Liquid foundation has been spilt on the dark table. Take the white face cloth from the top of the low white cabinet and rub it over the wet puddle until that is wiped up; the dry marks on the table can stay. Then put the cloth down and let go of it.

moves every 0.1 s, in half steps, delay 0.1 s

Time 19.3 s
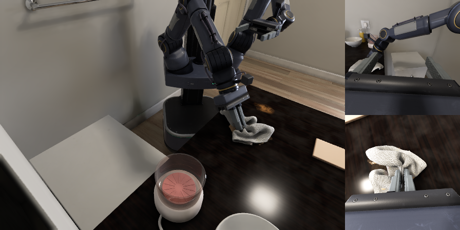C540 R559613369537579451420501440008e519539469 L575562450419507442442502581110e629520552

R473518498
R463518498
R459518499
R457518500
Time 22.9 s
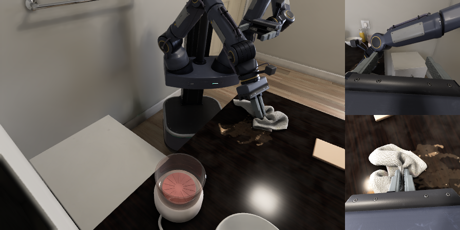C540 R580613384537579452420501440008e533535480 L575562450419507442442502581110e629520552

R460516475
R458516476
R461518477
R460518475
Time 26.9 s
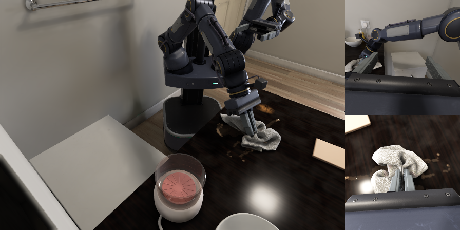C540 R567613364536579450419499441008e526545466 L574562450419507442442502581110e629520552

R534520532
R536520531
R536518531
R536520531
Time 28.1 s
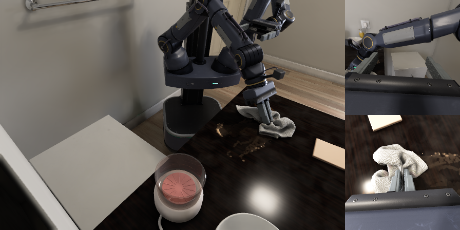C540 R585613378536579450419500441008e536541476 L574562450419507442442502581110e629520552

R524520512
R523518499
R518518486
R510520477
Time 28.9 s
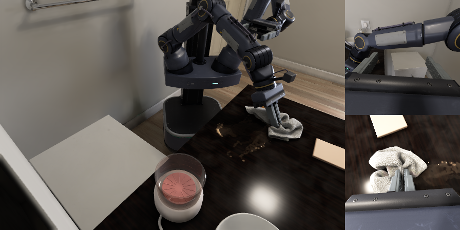C540 R590613373537579452420501440008e539547472 L575562450419507442442502581110e629520552

R468520472
R465520475
R461518477
R461518477
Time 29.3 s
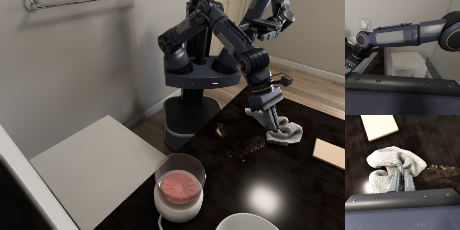C540 R586613368537579451420501440008e537549468 L575562450419507442442502581110e629520552

R461520477
R461520477
R461518477
R461520477
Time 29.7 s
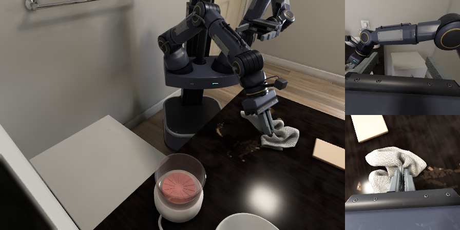C540 R580613364537579451420501440008e533550465 L575562450419507442442502581110e629520552

R461520477
R461520477
R461518477
R461520477
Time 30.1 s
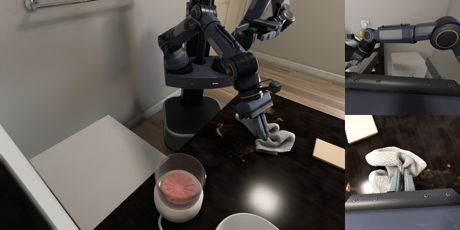C540 R574613359537579451420501440008e530552462 L575562450419507442442502581110e629520552

R461520477
R461520477
R462520479
R461520477
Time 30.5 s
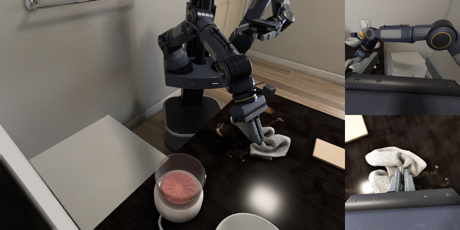C540 R568613355537579451420501440008e527555459 L575562450419507442442502581110e629520552

R461520477
R462520479
R465520482
R471520486
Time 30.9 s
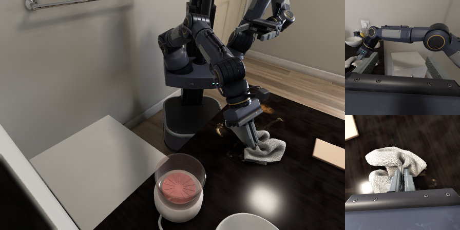C540 R562613351537579451420501440008e523558455 L575562450419507442442502581110e629520552

R479520491
R486520497
hold
hold
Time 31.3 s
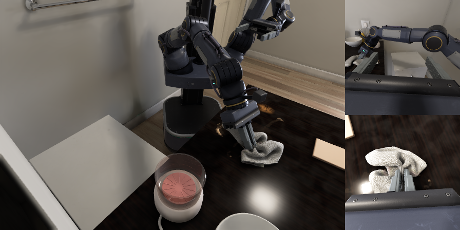C540 R560613349537579451420501440008e522560454 L575562450419507442442502581110e629520552

R487520501
R481520501
R474520499
R466520500
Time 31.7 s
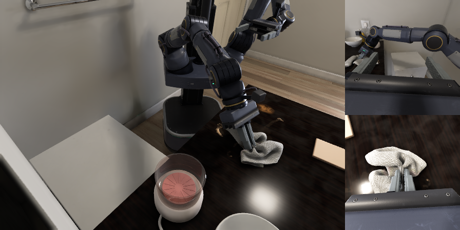C540 R559613349537579451420501440008e522560454 L575562450419507442442502581110e629520552

R461520500
R458520502
R457518504
R458518508
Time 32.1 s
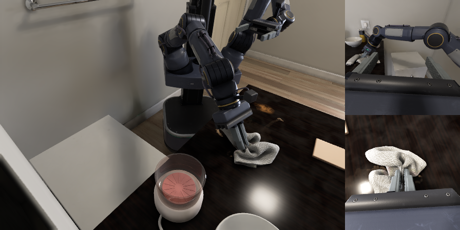C540 R554613349537579451420501440008e519558454 L575562450419507442442502581110e629520552

R460518513
R463518516
R468518521
R471518524
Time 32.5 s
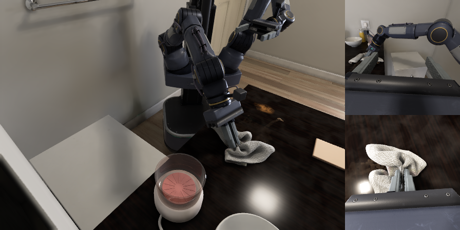C540 R547613350537579450420500441008e515554456 L575562449419507442442502581110e629520552

R475518529
R478518530
R479518534
R481516533
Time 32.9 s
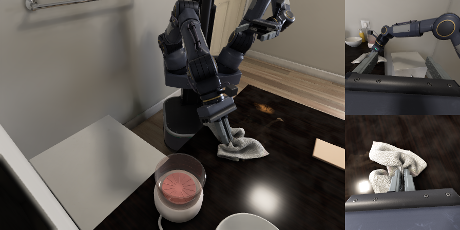C540 R543613355537578450419500441008e513548459 L575562449419507442442502581110e628520552

R483516534
R488518530
R491512527
R493490516505502502500
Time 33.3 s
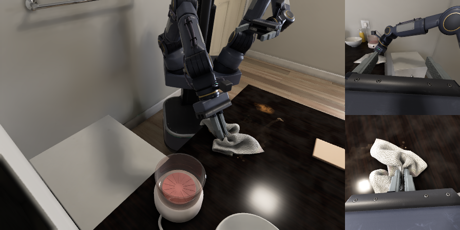C540 R541613360536579450419500441008e511543463 L574562450419507442442502581110e629521552

R493462505503506503500
R497428493501510504500
R498402484501514502500
R496396480500514500500
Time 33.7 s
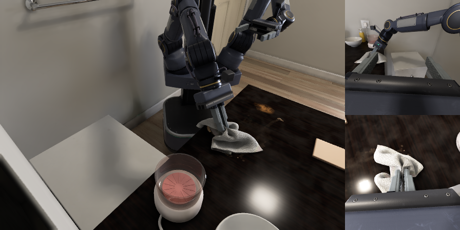C540 R540603360532580450416500445008e513540466 L574562449419507442442502581110e628521552

R494398474498514501500
R494404468498514501500
R494418464498514501500
R495442470500510500500
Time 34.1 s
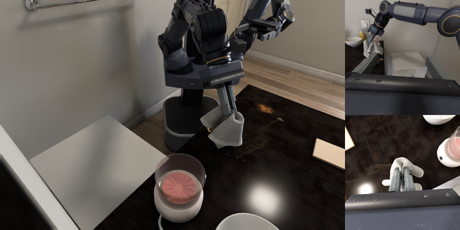C540 R539582354527580447411499454008e515543464 L575562449419507442442502581110e629521552

R496464480500506500500
R496482491
R499492498497502499500
hold
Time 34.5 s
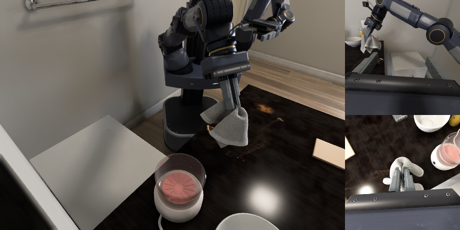C540 R539576350525580446410499457008e514554455 L574562449419507442442502581110e629521552

hold
hold
hold
hold
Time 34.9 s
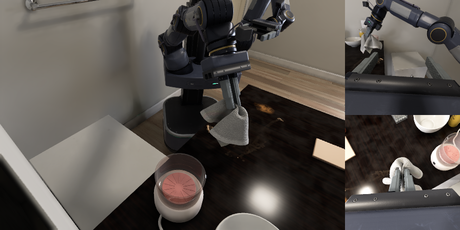C540 R539576350525580445409499458008e514553456 L574562449419507442442502581110e629521552

hold
hold
hold
hold
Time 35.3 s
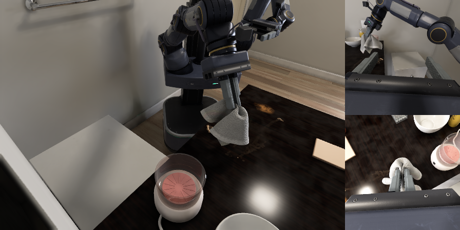C540 R539576350525580445409499458008e514553456 L574562449419507442442502581110e629521552

hold
hold
hold
hold
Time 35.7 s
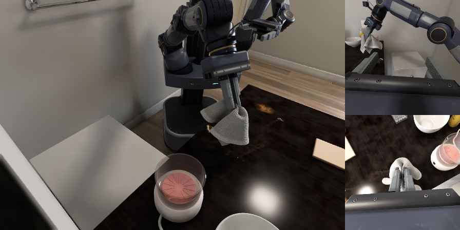C540 R539576350525580445409499458008e514553456 L574562449419507442442502581110e629521552

hold
hold
hold
hold
